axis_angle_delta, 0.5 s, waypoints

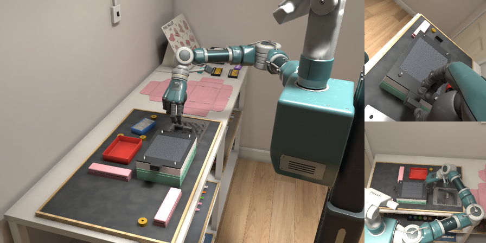R 490 -187 137, -1 -1 -100, -14 99 -1, 22, tips 15 28 124, 24 66 126, 7 66 125, -10 40 66, -21 39 60. Base. Camera 21 855 743, 35 -81 -48, -91 -41 2

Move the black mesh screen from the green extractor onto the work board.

position: -0.1 0.3 -0.8; rotation: 0.98 -0.10 -0.17 0.2; gripper: 2.2; thumb: 0.0 -0.1 0.0; index: 0.0 0.0 0.0; middle: 0.0 0.0 0.0; ring: 0.0 0.0 -0.1; little: 0.0 0.0 -0.1
base: 0.0 0.0 0.0
